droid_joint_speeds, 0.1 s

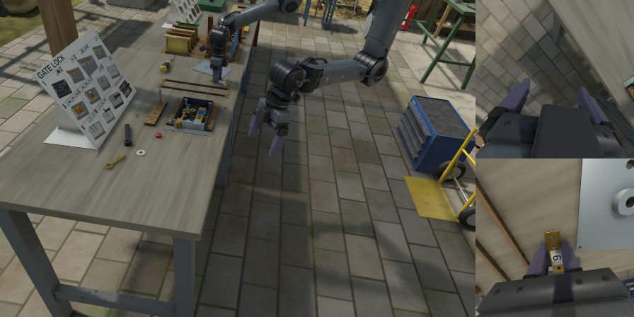R joints -28 14 24 91 -49 -59 -102, 199 -425 12, 0 0 -100, -76 -65 0, 28. L joints -5 0 1 106 2 -91 -3, 441 253 179, 18 0 -98, 0 -100 0, 94. Torso joints 700. Base. Camera 970 837 761, -46 -61 -64, -84 54 10

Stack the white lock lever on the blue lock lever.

[0.04, -0.22, 0.35, 0.31, -0.52, -0.30, 0.17, 0.99, 0.00, 0.00, 0.01, 0.00, 0.00, -0.01, 0.00, 0.00, -0.001, 0.000, 0.000, 0.00]
